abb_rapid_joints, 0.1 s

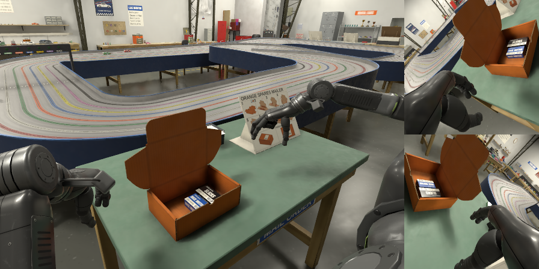R joints 60 74 -52 110 88 -53 -7, 474 -295 173, 12 9 -99, 78 61 15, 92, tips 15 -7 124, 24 100 125, 6 100 125, -10 40 66, -22 39 60. L joints 37 43 -5 104 70 -87 -19, 491 286 173, 11 -10 -99, -73 67 -14, 36, tips 15 -21 125, 24 -72 126, 7 -72 125, -10 -40 66, -22 -39 60. Torso joints 277. Base. Camera 46 376 534, 69 -59 -42, -65 -76 1
T_ROB_R: MoveAbsJ [60.1,73.6,-52.4,109.9,88.2,-53.4,-6.6], vmax, fine, tool0;
T_ROB_R: g_MoveTo 91.7;
T_ROB_R: Set_thumb [15.1,-6.5,124.2];
T_ROB_R: Set_index [23.9,100.2,125.1];
T_ROB_R: Set_middle [6.5,100.0,125.5];
T_ROB_R: Set_ring [-10.0,40.2,65.8];
T_ROB_R: Set_little [-21.7,39.0,59.8];
T_ROB_L: MoveAbsJ [36.6,42.9,-5.2,104.4,70.1,-87.4,-18.7], vmax, fine, tool0;
T_ROB_L: g_MoveTo 36.0;
T_ROB_L: Set_thumb [14.7,-21.2,124.7];
T_ROB_L: Set_index [23.5,-72.1,125.6];
T_ROB_L: Set_middle [6.7,-72.4,125.2];
T_ROB_L: Set_ring [-9.7,-40.1,66.2];
T_ROB_L: Set_little [-21.5,-38.7,59.9];
Set_torso [277.5];
Set_base [0.0,0.0,0.0];

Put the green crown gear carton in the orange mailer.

T_ROB_R: MoveAbsJ [60.1,73.2,-52.5,109.3,88.2,-53.5,-6.9], vmax, fine, tool0;
T_ROB_R: g_MoveTo 91.3;
T_ROB_R: Set_thumb [15.2,-6.5,124.2];
T_ROB_R: Set_index [23.8,99.6,125.1];
T_ROB_R: Set_middle [6.4,99.4,125.4];
T_ROB_R: Set_ring [-10.0,40.2,65.6];
T_ROB_R: Set_little [-21.5,39.0,59.3];
T_ROB_L: MoveAbsJ [37.0,42.6,-5.6,103.8,70.0,-87.4,-18.9], vmax, fine, tool0;
T_ROB_L: g_MoveTo 36.3;
T_ROB_L: Set_thumb [14.8,-21.1,124.8];
T_ROB_L: Set_index [23.5,-72.5,125.8];
T_ROB_L: Set_middle [6.6,-72.4,125.2];
T_ROB_L: Set_ring [-9.9,-40.5,66.6];
T_ROB_L: Set_little [-21.6,-39.4,59.6];
Set_base [36.0,0.8,-0.5];
